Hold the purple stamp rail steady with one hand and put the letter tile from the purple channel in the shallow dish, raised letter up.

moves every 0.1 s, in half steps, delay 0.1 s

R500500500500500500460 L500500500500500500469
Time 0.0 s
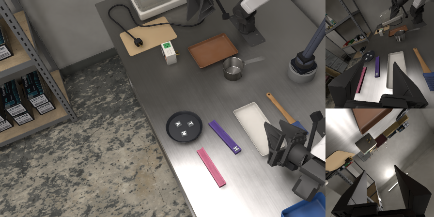C556 R494760519430517430558455432075 L551749393438526574574552543075

R501496486506492501460 L492502500499502494500
R500490463517480506460 L477504501498506483500
R499482434530466513460 L459512499495512470500
R496476411540452522474 L443520497489516460500
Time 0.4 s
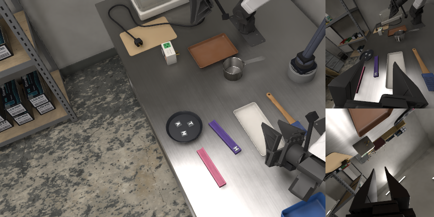C556 R494760514437520425564460435016 L548749393442531575578546542075

R494476392544444531500 L436532493485512451500
R494478377545438537500 L435544495480506446500
R496486366540436540500 L441556497474500445500
R498494360538436542500 L445564497471492448500
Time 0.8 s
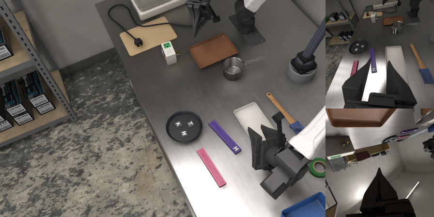C556 R495757492465534413591491459000 L536755392460555574592521533044

R503504357533436543500 L452570495468482453500
R508506358529438544500 L458578496464474459500
R519508359523438544500 L468576497465470467500
R534510356518440545500 L481570502471470477500
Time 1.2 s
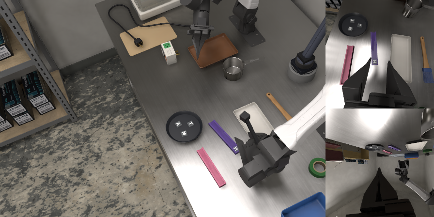C556 R497758465492548412598522503000 L527769392472579555590501544044

R548514357514442544500 L493556503478476487500
R558514364512442544500 L498540501487486495500
R559518372510442543500 L499526498
R559520378507442543500 L499516498
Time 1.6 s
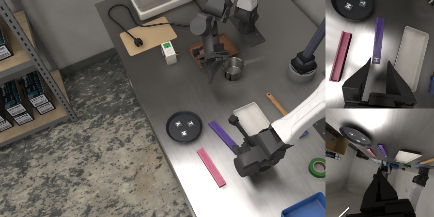C556 R507761439511556418578546542000 L525779392473587541583498556044

R553526395505446538500
R546526418505454532500 L501510502498500500500
R531522448503470521500
R514512475502486511500 L504508501
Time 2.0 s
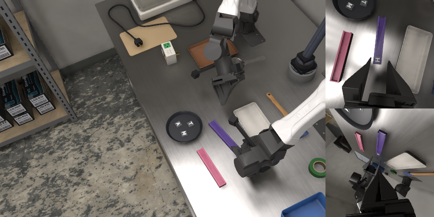C556 R517765420523562425547560565000 L525780391472587541583500556044

hold
hold
R505508479501494504500 L499516496499496498500
R509510461502490509500 L496528491499492496500
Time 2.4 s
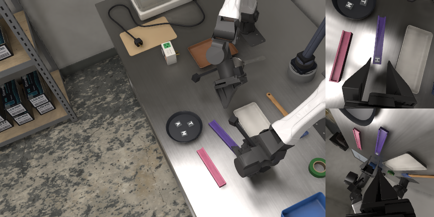C556 R518766419525563426543561566000 L525780391472587541582500557044

R512514447502488511500 L497538495499492496500
R514516440502486511500 L500542500499494496500
R516520438502484511500 L502540499
R516524438499484512500 L502536500
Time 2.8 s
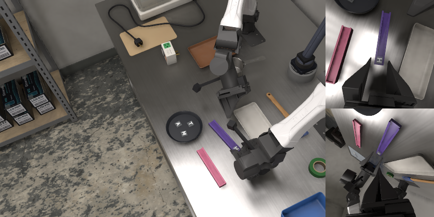C556 R520768409527564428534563569000 L524786390471587539580500560044

R513524452500488510500 L504528499499498496500
R509520463500492508500 L506520499
R504510474501494504500
R504506484 L506514501
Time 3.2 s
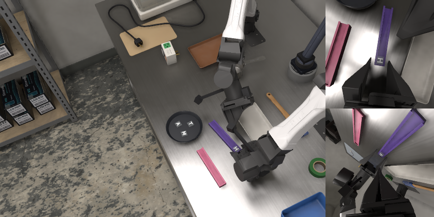C556 R522771401529565430526565571000 L524788390471588539580500560044

hold
R503506495501498502500
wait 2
R509516478499494504500 L504514501499498496460
R515526460499488506500 L504514501499498496460
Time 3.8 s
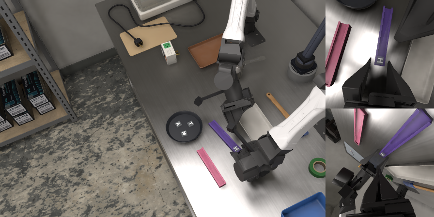C556 R522771400529565430525566571000 L524788390471587539580500560044

R517538453498486508500 L504514501499500496469
R516542457498484508500
R514540468496488507500 L502514500
R509534478497492505500
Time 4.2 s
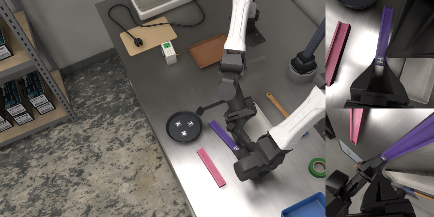C556 R525778394531566432517566573000 L524788390472588539580499560025

R508522483 L504518499497500495500
R507518489 L509524498497500493500
L511528496496500491500
R502510492 L515530497496500489500
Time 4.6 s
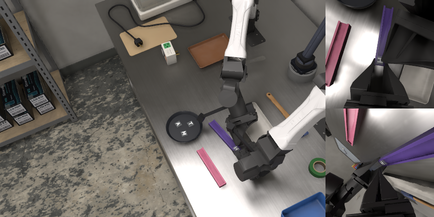C556 R526781391532566432514568572000 L524789390472588539580499561025

L515532495
L515530497496500489500
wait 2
R504508482
R505514477498500501500
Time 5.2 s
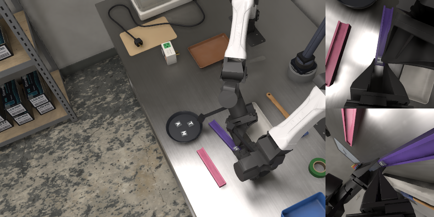C556 R526782391532566432514567573000 L524789390472588539580499561025

R507526487500502500500
R509538504504502499500
R511544513509500498500
R513554522515500497500
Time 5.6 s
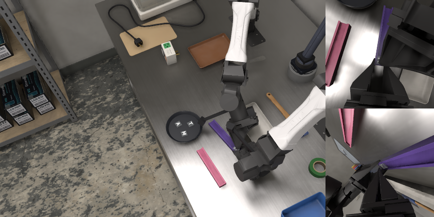C556 R526784389531566432514568572000 L524789390472588539579499561025

R514560526517500496500
R516564530520500494500
R517564531
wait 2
R496544536523510491500
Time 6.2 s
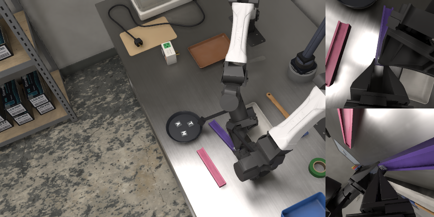C556 R526785390531566432514568572000 L524789390472588539580499561025

R475526544527522488500
R471520553533528483500
R470518559536532478500
R471526563537534474500
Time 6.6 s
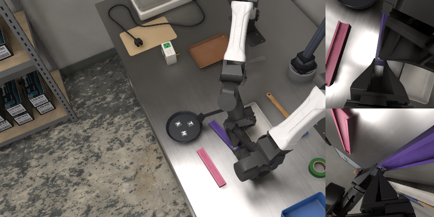C556 R522785393528570434527560575000 L524789390472588539579499561025

R471534563539534472500
R474536566541534473500
R474538566542534471500
R474536560539534472500
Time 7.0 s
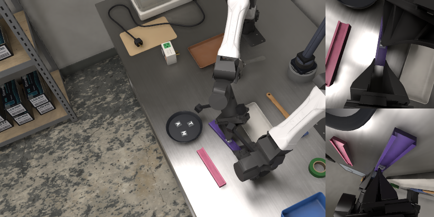C556 R518785400528575441550541576000 L524789390472588539580499561025

R475534554537532474500
R473530553537532474500
R471528553537532474500
R471528553535532475500
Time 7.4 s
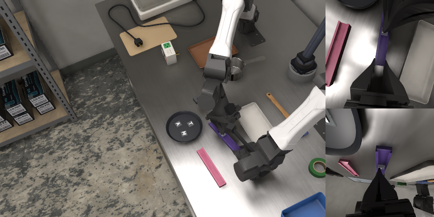C556 R513785406530580448569520570000 L524789390472588539580499561025

R474524551532532477500
R473516555527526480500
R474508558520518486500
R478510552
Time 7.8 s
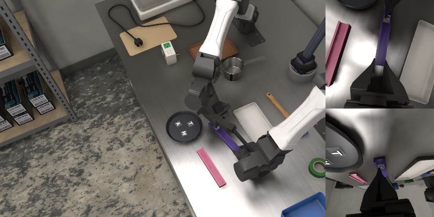C556 R507785413532583454581501559000 L524789390472588539579499561025

R483510547509504496500
R488510542
R490510535
R493504521504502499500
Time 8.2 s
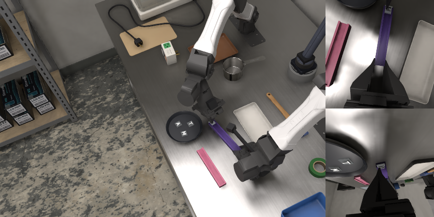C556 R505785417533582454582499557000 L524789390472588539580499561025

R494494509500500502500
R491474504495500503500
R489454502493500503500
R490452508
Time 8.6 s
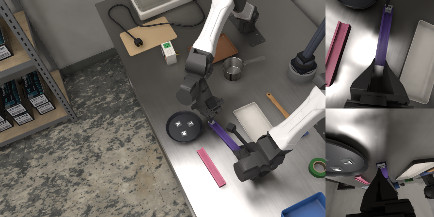C556 R504784418533582453582500557000 L524789390472588539579499561025

R491460510496498501500
R492470506
R495476503
R496476499
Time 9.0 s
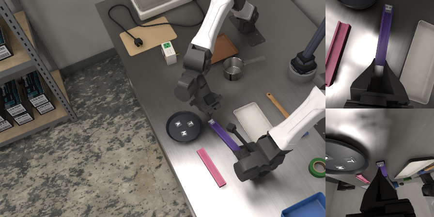C556 R503782420534582454582499558000 L524789390472588539579499561025

hold
hold
R504486499496498501534
R511494498
R510514502496498501500
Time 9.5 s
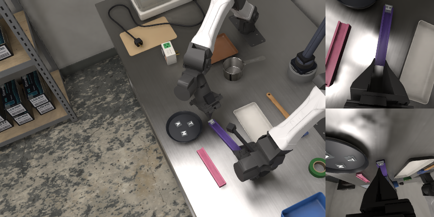C556 R504781420534582454581499558004 L524789390472588539579499561025

R508532502498498500500
R508532502500498500500
R504526499
R506528501502498499500
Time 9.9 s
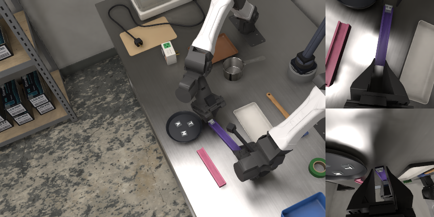C556 R505786421534582454581499558034 L524789390472588539579499561025

R507526506
hold
hold
hold
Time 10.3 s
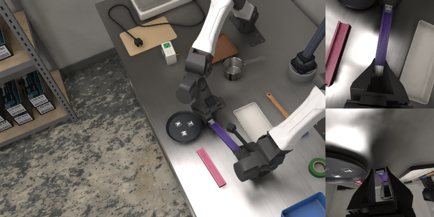C556 R505788421534582454581499558034 L524789390472588539579499561025

R503516503502498499482
R503514503
R505514503
hold
R507516504
hold
